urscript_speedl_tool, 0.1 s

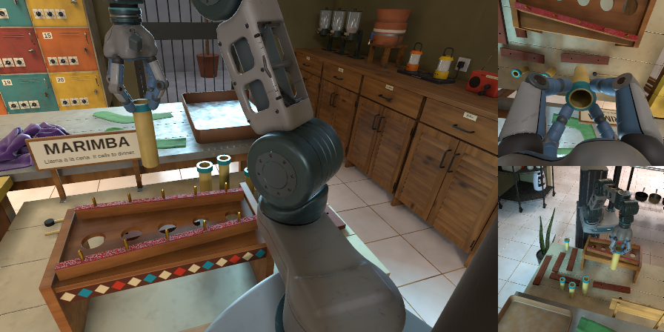R -244 202 647, 0 100 0, -95 0 33, 46, tips 0 -32 156, 32 0 157, 0 32 157, -32 0 157. Base. Camera 1302, 1 49 87, 100 -2 0

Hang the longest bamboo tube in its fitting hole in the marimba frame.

speedl(in_tool([0.240, -0.025, -0.067, 0.00, 0.02, -0.13]), a=5)
rq_move(205)
set_thumb([0.000, 0.000, 0.000])
set_index([0.000, 0.000, 0.000])
set_middle([0.000, 0.000, 0.000])
set_ring([0.000, 0.000, 0.000])
set_base([0.000, 0.000, 0.00])
